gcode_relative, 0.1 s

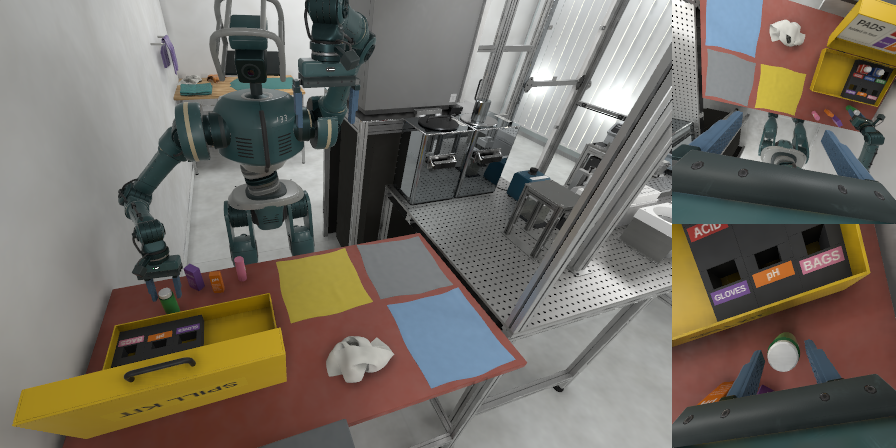R 369 -360 79, 26 -3 -96, -9 -100 0, 57. L 445 111 606, 0 0 -100, 0 -100 0, 110. Base. Camera 1117 -89 843, -75 26 -60, 30 95 4

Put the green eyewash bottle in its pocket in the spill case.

T1 G91 G1 X0.0 Y0.0 Z0.0 A0.0 B0.0 C0.0 S26.8
